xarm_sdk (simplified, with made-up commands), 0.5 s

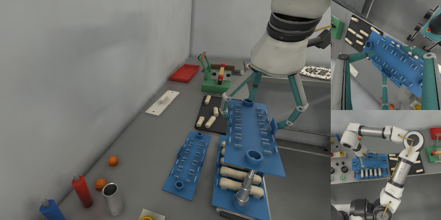R 439 -142 195, 4 -39 -92, -7 92 -39, 98, tips 0 -44 199, 56 28 200, -54 26 200. Base. Camera 488 263 414, 35 -78 -52, -92 -40 -2
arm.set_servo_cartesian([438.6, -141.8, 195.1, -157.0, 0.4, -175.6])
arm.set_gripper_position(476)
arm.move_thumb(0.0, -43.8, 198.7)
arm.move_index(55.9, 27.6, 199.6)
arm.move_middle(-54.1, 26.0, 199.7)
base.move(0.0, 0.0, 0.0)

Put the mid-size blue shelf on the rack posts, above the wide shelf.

arm.set_servo_cartesian([436.1, -139.8, 189.9, -157.3, 0.1, -175.7])
arm.set_gripper_position(404)
arm.move_thumb(0.0, -43.5, 198.7)
arm.move_index(40.8, 23.7, 199.6)
arm.move_middle(-39.1, 22.4, 199.5)
base.move(0.0, -0.1, 0.0)
